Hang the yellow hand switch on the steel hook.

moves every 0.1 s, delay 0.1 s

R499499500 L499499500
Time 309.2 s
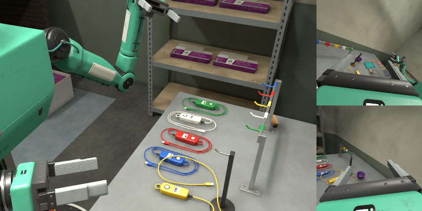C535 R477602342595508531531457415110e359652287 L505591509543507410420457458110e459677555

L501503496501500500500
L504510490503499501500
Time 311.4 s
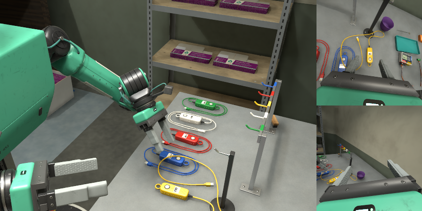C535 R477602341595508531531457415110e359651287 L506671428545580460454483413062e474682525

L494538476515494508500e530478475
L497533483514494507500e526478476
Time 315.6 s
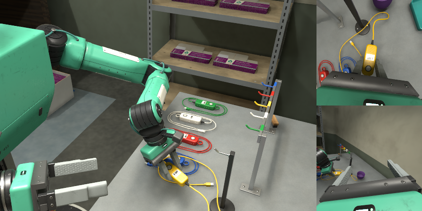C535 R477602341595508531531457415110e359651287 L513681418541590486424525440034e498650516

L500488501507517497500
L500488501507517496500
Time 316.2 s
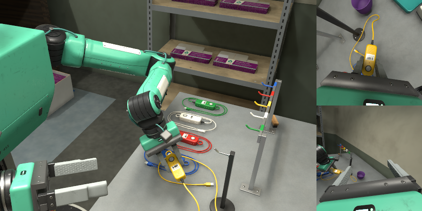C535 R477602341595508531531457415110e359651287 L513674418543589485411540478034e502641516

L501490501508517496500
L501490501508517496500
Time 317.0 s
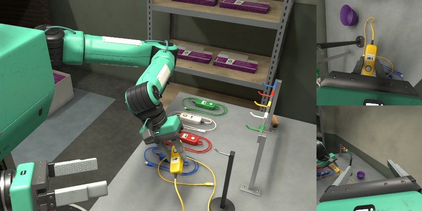C535 R477602341595508531531457415110e359651287 L515666418547587485419549534034e504630517

L502492500509516496500
L502492500508516496500
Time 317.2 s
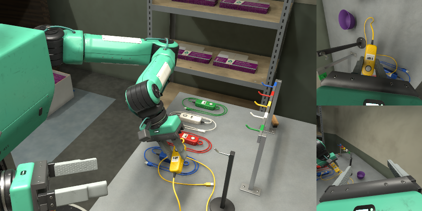C535 R477602341595508531531457415110e359651287 L516664418547587485426548547034e505627516

L502493500508516496500
L503493500509516496500
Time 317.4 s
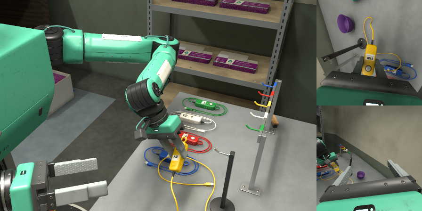C535 R477602341595508531531457415110e359651287 L516663418548586485434547558034e505625517

L503494500509516496500
L503493499509516496500
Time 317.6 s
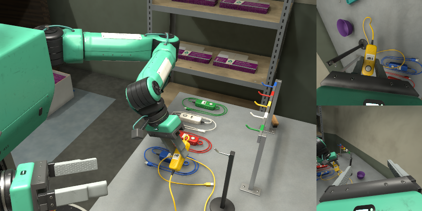C535 R477602341595508531531457415110e359651287 L517662418549586485443544569034e505622516

L504494499509516496500
L504495499509516496500
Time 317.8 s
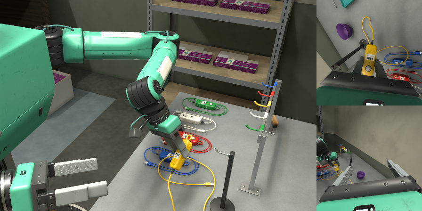C535 R477602341595508531531457415110e359651287 L518661417550585486453541578034e505620516

L505495499509516496500
L505495499509516496500
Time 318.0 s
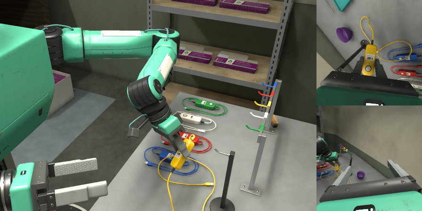C535 R477602341595508531531457415110e359651287 L519660417551585485465536586034e506618516

L505496499509516496500
L505496498509516496500
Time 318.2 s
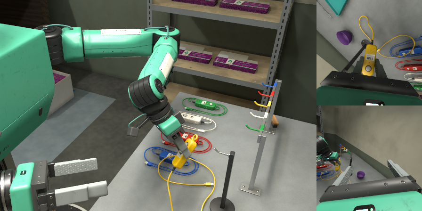C535 R477602341595508531531457415110e359651287 L521659416551585485477530592034e506616516

L506496498509515496500
L506497498509515496500
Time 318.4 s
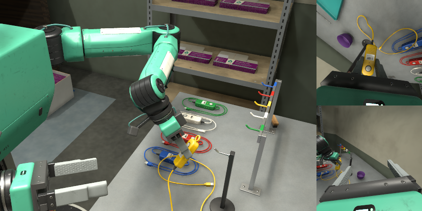C535 R477602341595508531531457415110e359651287 L522658416552584485489524596034e506614515

L506498498509516496500
L507498498509516496500
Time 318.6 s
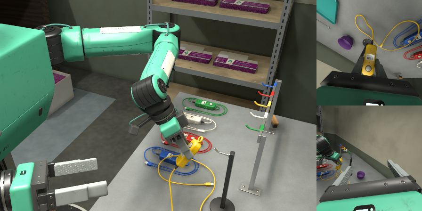C535 R477602341595508531531457415110e359651287 L523658415553583485501517599034e506613515

L507498498509514496500
L506499498508512497500
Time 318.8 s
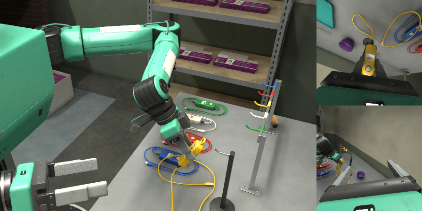C535 R477602341595508531531457415110e359651287 L525658414554583485513510599034e506611514

L504499499506509498500
L502499500503506498500
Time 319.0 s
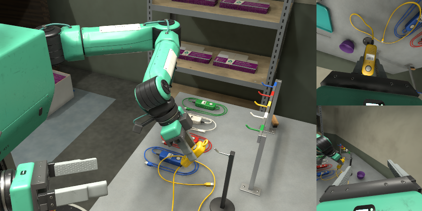C535 R477602341595508531531457415110e359651287 L527658414554583485521503598034e506610514

L501499501501503499500
hold
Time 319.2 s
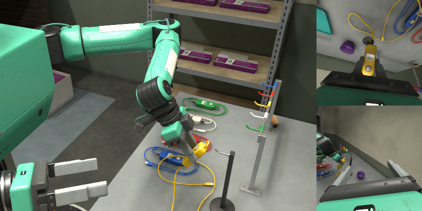C535 R477602341595508531531457415110e359651287 L527658413555582485525501597034e506610514

hold
L499499501
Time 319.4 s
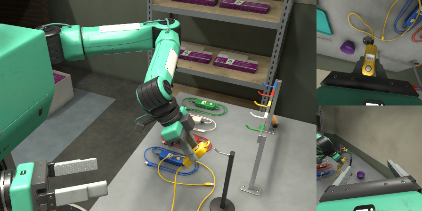C535 R477602341595508531531457415110e359651287 L527658413554583485525501597034e506610514

hold
L502499499
L505499498500500499500
L509500496500500497500
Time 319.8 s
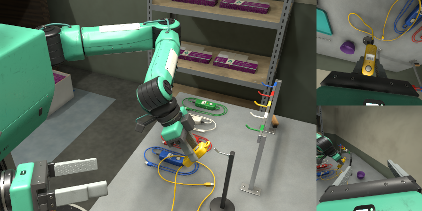C535 R477602341595508531531457415110e359651287 L528658413554583485525501597034e506610513

L512502495500501495500
L512504496499501492500
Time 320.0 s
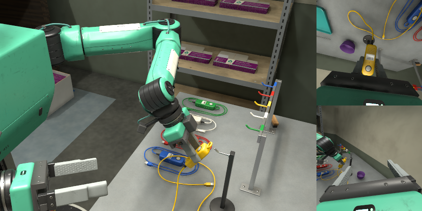C535 R477602341595508531531457415110e359651287 L530658412557581485525501597034e506610512

L510505497498500491500
L509506497498500490500
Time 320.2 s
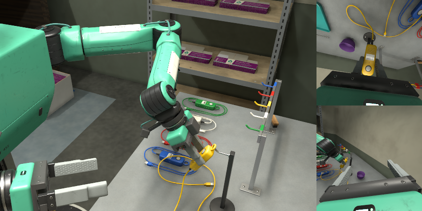C535 R477602341595508531531457415110e359651287 L533659411561577484526500597034e506611511

L509505498497500489500
L510504498496500488500
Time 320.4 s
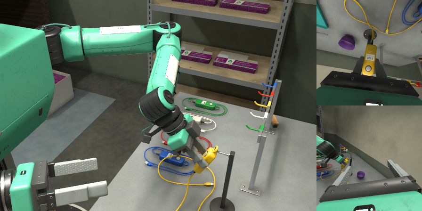C535 R477602341595508531531457415110e359651287 L535661410567572483526499597034e507613511

L510504497497500488500
L510503497497500488500
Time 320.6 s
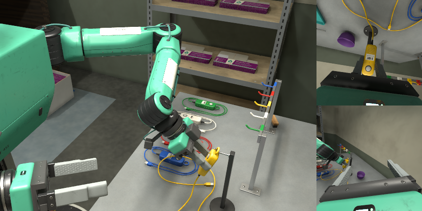C535 R477602341595508531531457415110e359651287 L538662409573565481526499597034e507615510

L510502497497500488500
L507502498497500491500
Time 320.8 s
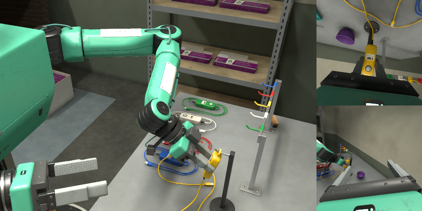C535 R477602341595508531531457415110e359651287 L540663408579558479526499597034e507616510

L504502500498500495500
hold
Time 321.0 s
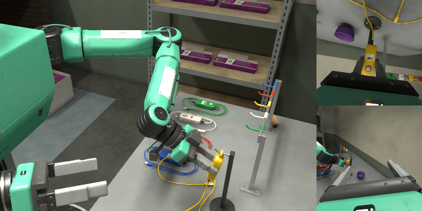C535 R477602341595508531531457415110e359651287 L541664407582553478526499597034e507617510

L500499501
hold
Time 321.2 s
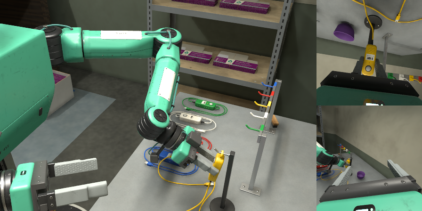C535 R477602341595508531531457415110e359651287 L542664407582552478526500597034e507618510

hold
L499499501500500500532
hold
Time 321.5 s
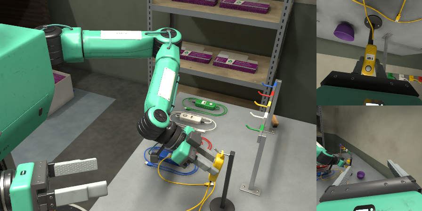C535 R477602341595508531531457415110e359651287 L542664407582553478526500597037e507618510

hold
hold
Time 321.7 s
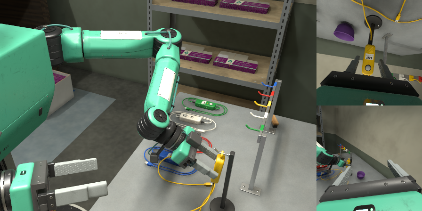C535 R477602341595508531531457415110e359651287 L542664407582553478526499597066e507618510

hold
hold
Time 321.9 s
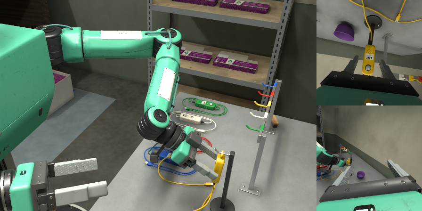C535 R477602341595508531531457415110e359651287 L542664407582553478526499597066e507618510

L497498502
L491494504
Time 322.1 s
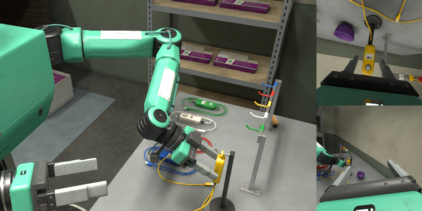C535 R477602341595508531531457415110e359651287 L541664407582553478526499597066e507617510

L481489507500500500521
L470483509
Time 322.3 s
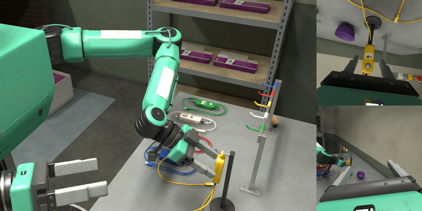C535 R477602341595508531531457415110e359651287 L538661409582553478526499597067e507616510

L463479511500500500540
L461478511
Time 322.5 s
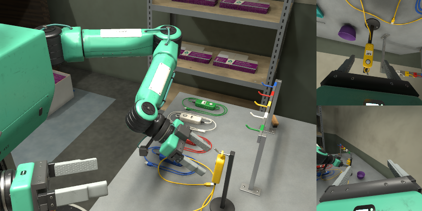C535 R477602341595508531531457415110e359651287 L530657411582553478526500596107e506614511

L467482510500500500503
L477487507
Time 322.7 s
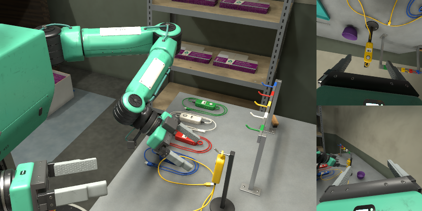C535 R476602341595508531531457415110e359651287 L522653412582552478526500596110e506612511

L487493505
L494497503
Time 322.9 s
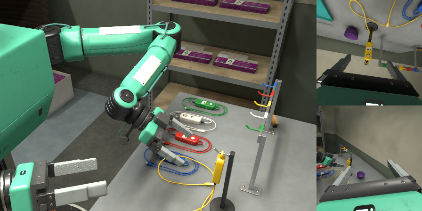C535 R477602341595508531531457415110e359651287 L519651413582553478526500596110e506612511

hold
hold
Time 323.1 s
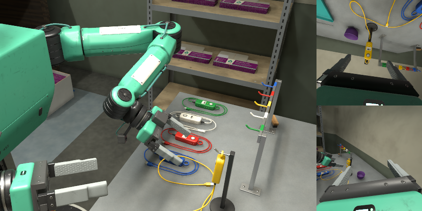C535 R477602341595508531531457415110e359651287 L519651413582553478526500596110e506612511

hold
hold
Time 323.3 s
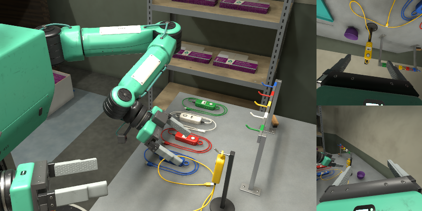C535 R477602341595508531531457415110e359651287 L519651413582553478526500596110e506612511

hold
hold
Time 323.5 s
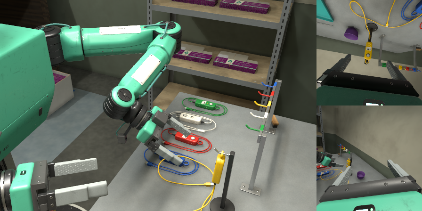C535 R477602341595508531531457415110e359651287 L519651413582553478526500597110e506612511

hold
hold
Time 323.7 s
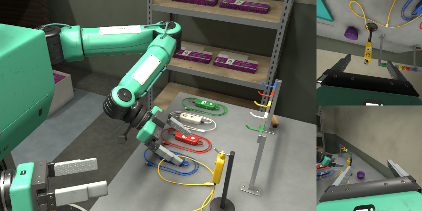C535 R477602341595508531531457415110e359651287 L519651413582553478526500597110e506612511

done
